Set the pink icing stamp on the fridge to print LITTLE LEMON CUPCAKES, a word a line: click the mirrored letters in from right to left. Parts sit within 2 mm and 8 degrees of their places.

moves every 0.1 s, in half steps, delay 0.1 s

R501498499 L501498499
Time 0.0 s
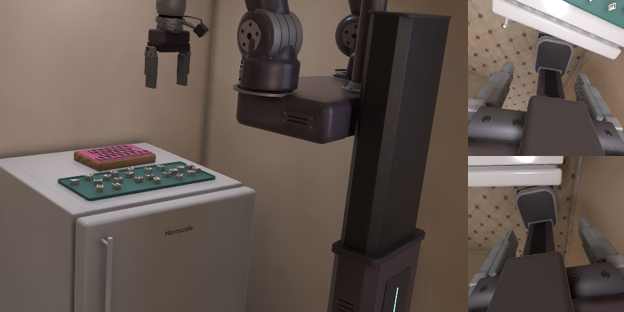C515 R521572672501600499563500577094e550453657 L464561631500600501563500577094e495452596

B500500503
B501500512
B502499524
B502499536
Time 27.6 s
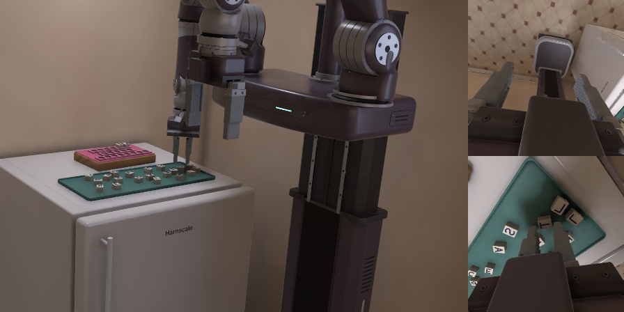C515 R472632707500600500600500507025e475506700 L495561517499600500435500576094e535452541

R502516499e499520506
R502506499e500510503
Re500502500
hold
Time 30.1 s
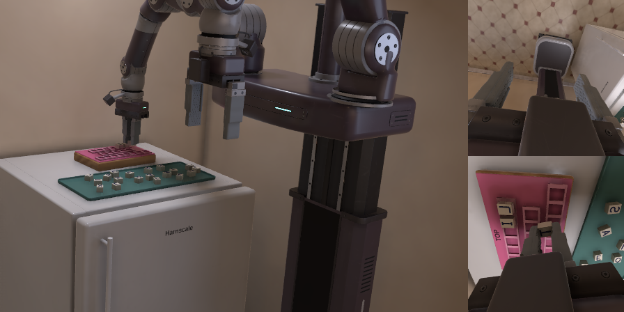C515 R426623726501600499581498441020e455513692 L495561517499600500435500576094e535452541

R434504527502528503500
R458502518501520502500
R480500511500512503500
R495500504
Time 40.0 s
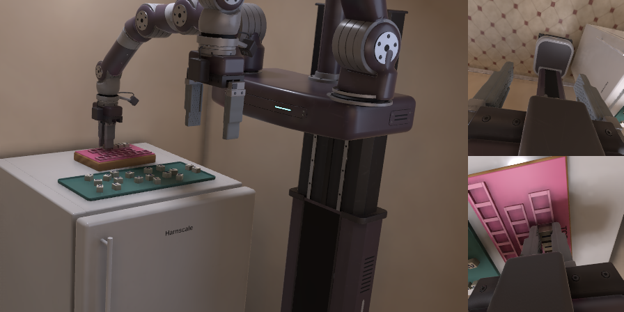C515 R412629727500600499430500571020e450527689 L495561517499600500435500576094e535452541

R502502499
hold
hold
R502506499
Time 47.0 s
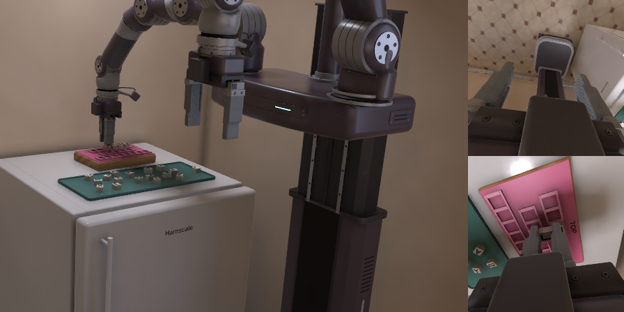C515 R410624723501600499433501575020e447521687 L494561517499600500435500576094e535452541

R491500502501494502500
hold
hold
hold
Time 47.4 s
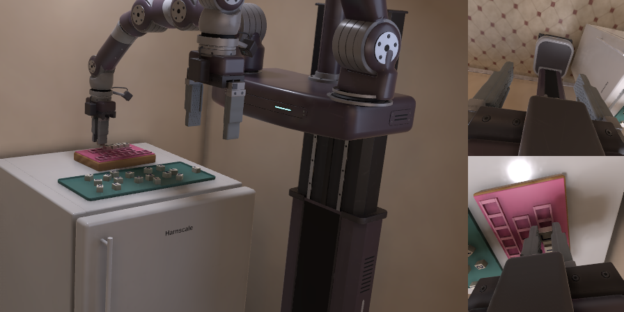C515 R407624723500600500430500571020e447523686 L495561517499600500435500576094e535452541

R503506498
R503514498
R502518499
R502514499501500502500
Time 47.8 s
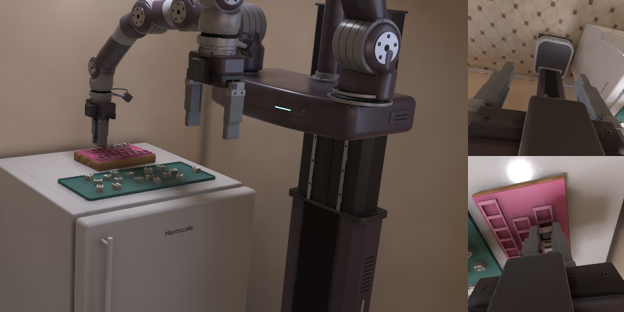C515 R407627723500600500430500571020e447526686 L495561517499600500435500576094e535452541

R502510499
R503506500
R503504500
R503502500
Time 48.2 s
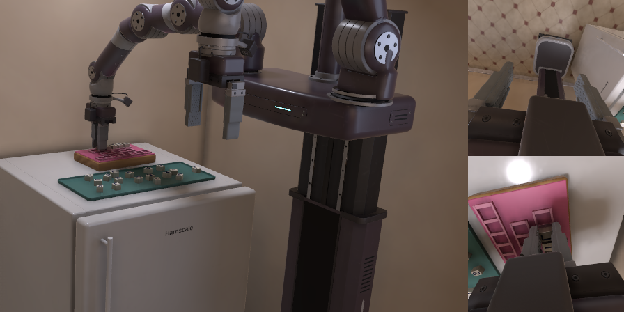C515 R407629723500600500430500571020e447528686 L495561517499600500435500576094e535452541

R502500499
hold
hold
R502506499
R502510499
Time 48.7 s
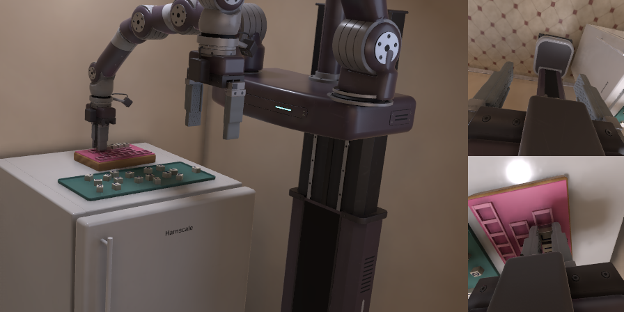C515 R407629723500600500430500571020e447528686 L495561517499600500435500576094e535452541

R502514499
R502516499
R502518499
hold
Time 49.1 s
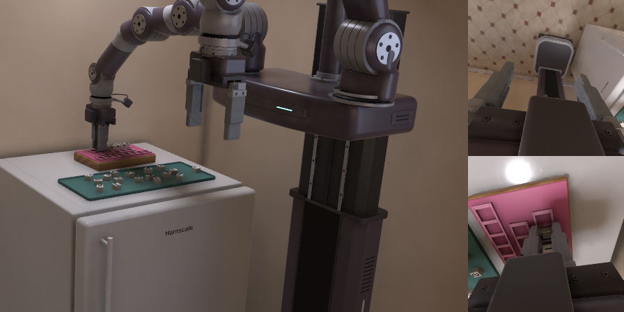C515 R407629723500600500430500571020e447529686 L495561517499600500435500576094e535452541

hold
R503512500
R503508500
R503504500
R502502499500500500510
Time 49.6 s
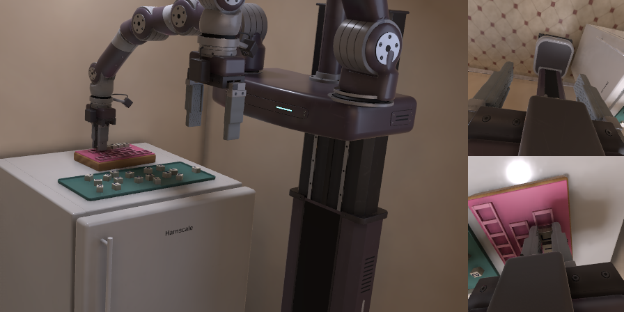C515 R407629723500600500430500571020e447528686 L495561517499600500435500576094e535452541

R502500499500500500508
R503494500
R503478500
R505466496500502500508
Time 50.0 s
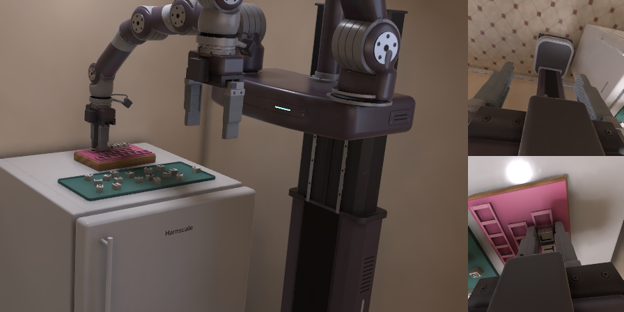C515 R407628723500600500430500571028e447527686 L494561517499600500435500576094e535452541

R510468487500510500500
R520482477500520500500
R535490457500540500500
R550494434500558500500
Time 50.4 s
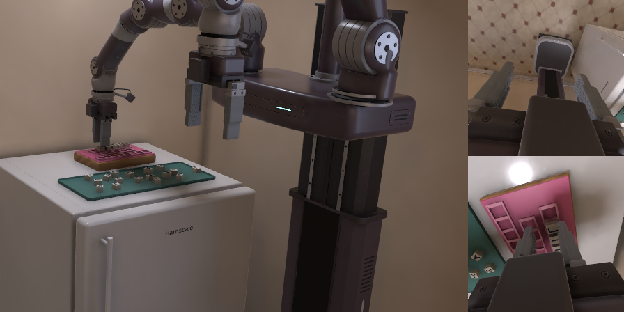C515 R411624718500600500442500581036e447517685 L495561517499600500435500576094e535452541

R565494415498576501500
R575496405498586501500
R579500401497590500500
R578506402497590500500e497462477 Le500502500
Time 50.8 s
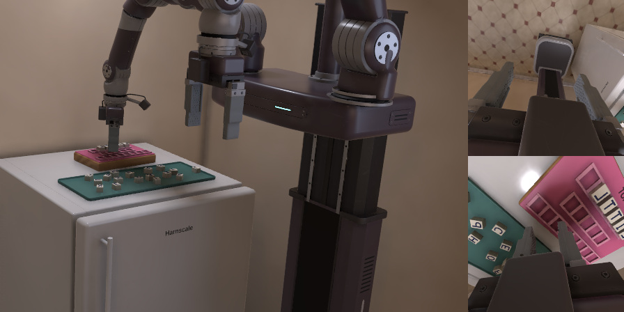C515 R427624697499600501505499600036e448503680 L495561517499600500435500576094e535452541

R567508414497580500500
R555510431497564500500
R538508452499544498500
R525506470500528500500
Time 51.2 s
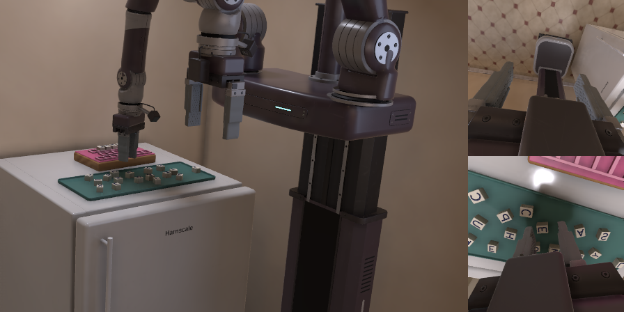C515 R437626685500600500543500590036e447500677 L495561517499600500435500576094e535452541

R513502484500514500500
hold
hold
hold
R503514500
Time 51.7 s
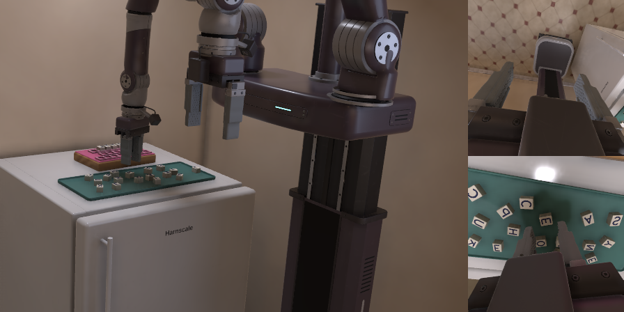C515 R438626683500600500548500587036e447500676 L495561517499600500435500576094e535452541

R504528499
R504536499
R502534499
R500526500
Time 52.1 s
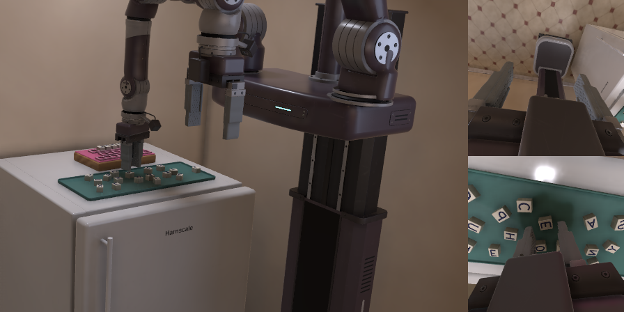C515 R438632683500600500548500588036e446507677 L495561517499600500435500576094e535452541

R502516499
hold
hold
hold
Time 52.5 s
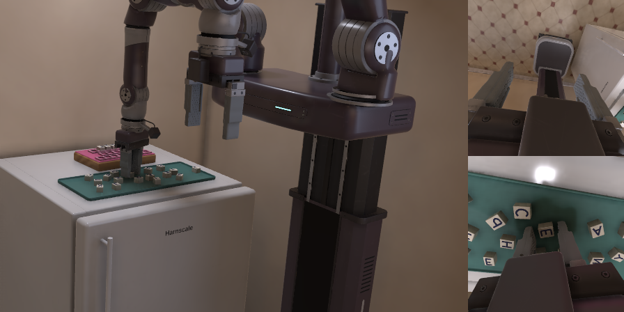C515 R438636683500600500548500588036e446509677 L495561517499600500435500576094e535452541

R503498500500500500464
hold
hold
hold
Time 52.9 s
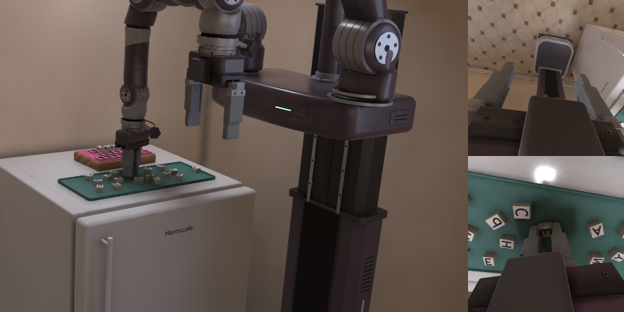C515 R438636683500600500548500588020e446509677 L495561517499600500435500576094e535452541

R502488499
R502466499
R498452504500506500500
R493448511500516500500
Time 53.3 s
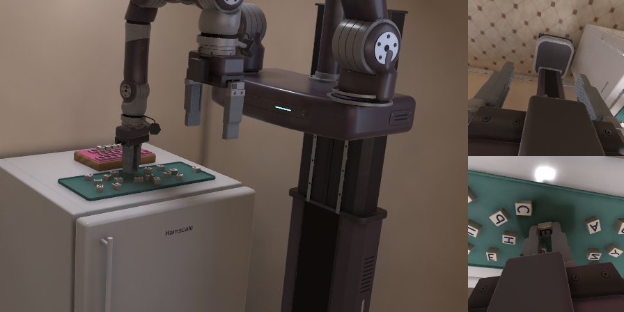C515 R438630683500600500550500587020e447503677 L494561517499600500435500576094e535452541

R480458523500534500500
R464470539500558500500
R448480554500578500500
R439488564498594501500
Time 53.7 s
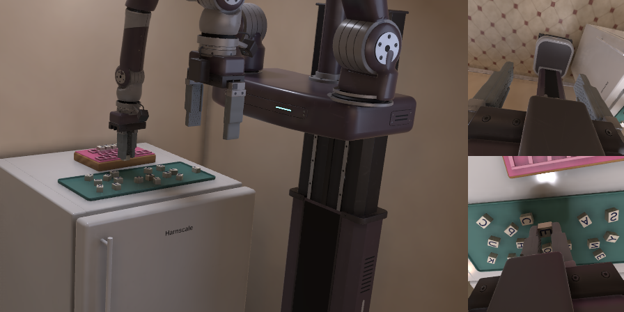C515 R429623692500600500583500555020e448500677 L495561517499600500435500576094e535452541

R435494570498602501500
R435496570501606502500
R434498571501606502500
R434500571501606502500
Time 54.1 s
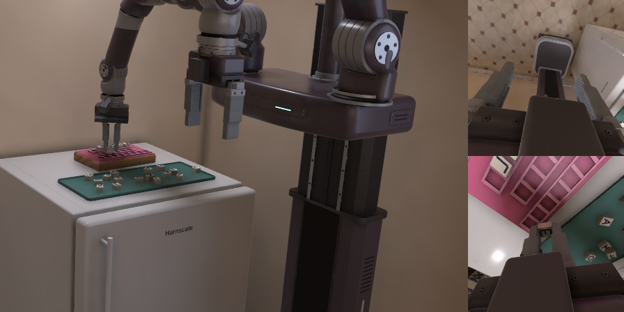C515 R415623707501600499598499483020e446507681 L495561517499600500435500576094e535452541

R439502564501598502500
R450502556501584502500
R462502543501564502500
R476502527502542503500
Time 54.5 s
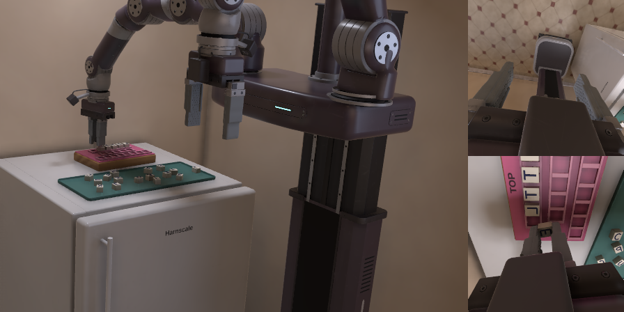C515 R405624717501600499577499436020e445520684 L494561517499600500435500576094e535452541

R487500513501522502500
R495498504501508502500
hold
hold
